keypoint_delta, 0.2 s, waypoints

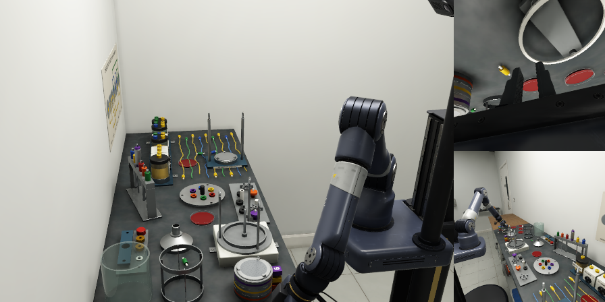R 107 793 793, -48 88 4, -9 -1 -100, 22. Base. Camera 1713, 0 39 92, 100 0 0

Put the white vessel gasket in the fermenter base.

R501539504 B500500500
